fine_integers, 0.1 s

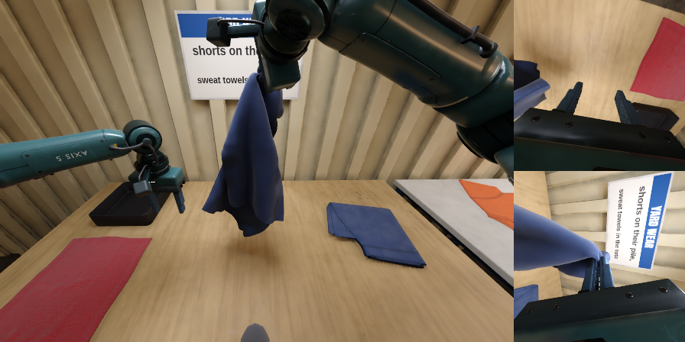R 532 -18 1403, 92 14 -36, 32 24 92, 4. L 468 241 1079, 0 1 -100, 0 100 1, 59. Base. Head 0 32. Camera 119 -1 1421, 84 -1 -54, -1 -100 0
53241,-1814,140272,11973,17001,9853,411,46768,24073,107937,-78,-31397,-84,5948,0,0,0,-78,5646

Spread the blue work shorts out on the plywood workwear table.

53208,-1810,140345,11959,16961,9899,0,46752,24068,107947,-80,-31399,-85,5948,-10,-1,0,-23,5610
